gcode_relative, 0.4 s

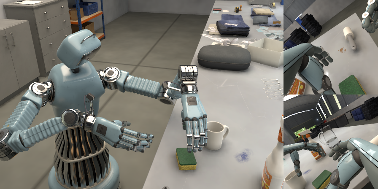R 654 86 149, -16 91 -39, 98 19 4, 108, tips 16 23 126, 25 155 127, 7 155 127, -11 156 122, -28 156 103. L 747 248 124, -1 0 -100, -91 42 1, 108, tips 16 -23 126, 25 -155 127, 6 -155 127, -11 -156 122, -28 -156 103. Camera 1383 -275 735, -78 41 -47, 47 88 -2

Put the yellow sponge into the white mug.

T1 G91 G1 X-2.8 Y0.2 Z-13.1 A0.2 B-0.5 C-0.2 S108.0
T2 G91 G1 X-2.2 Y0.1 Z-12.5 A-0.1 B-0.6 C0.1 S108.0
